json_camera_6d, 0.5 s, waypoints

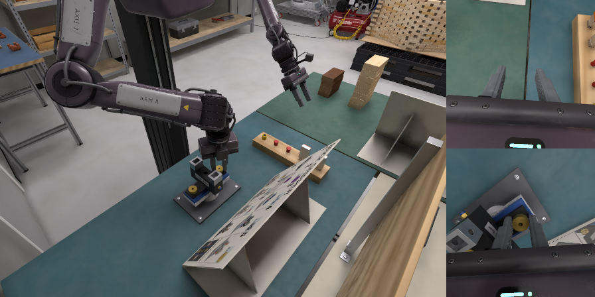R -13 61 769, 1 73 68, 96 -20 20, 25. L 326 -191 956, 47 86 19, -69 50 -52, 46. Base. Camera 1455, -2 -73 -68
{"right": {"position": [-0.013, 0.061, 0.769], "rotation": [-0.282, -0.652, 0.704, 0.959, -0.199, 0.200], "gripper": 0.025}, "left": {"position": [0.326, -0.191, 0.956], "rotation": [0.547, -0.115, -0.829, -0.690, 0.498, -0.524], "gripper": 0.046}, "base": [0.000, 0.000, 0.000]}

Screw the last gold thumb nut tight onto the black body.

{"right": {"position": [-0.012, 0.062, 0.769], "rotation": [-0.024, -0.683, 0.730, 1.000, -0.022, 0.012], "gripper": 0.040}, "left": {"position": [0.326, -0.191, 0.956], "rotation": [0.547, -0.116, -0.829, -0.691, 0.498, -0.525], "gripper": 0.046}, "base": [0.000, 0.000, 0.000]}
